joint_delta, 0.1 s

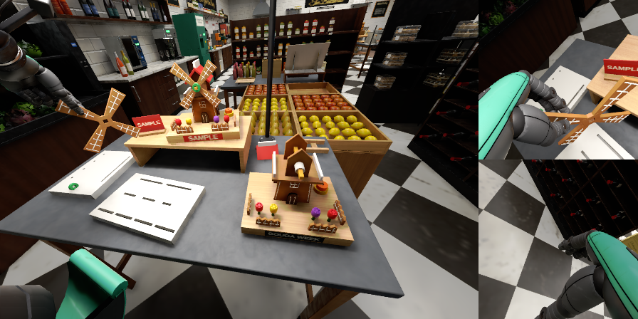R joints 84 135 -44 132 97 -80 43, 278 -487 294, 1 0 -100, 78 -62 1, 96, tips 15 -12 123, 21 106 124, 4 106 125, -13 107 122, -28 104 102. L joints 115 106 -65 111 64 -105 71, 342 593 328, 25 -5 -97, -24 -97 -1, 1, tips 16 -37 124, 24 -54 126, 6 -54 125, -10 -43 56, -22 -41 51. Torso joints 210. Base. Head 25 30. Camera 156 38 451, 70 37 -62, 42 -91 -7

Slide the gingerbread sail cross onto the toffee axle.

R499499500500500500500500 L518492515571582491490499t502484494i498508497m499508496r500500500l501501501 B500500500
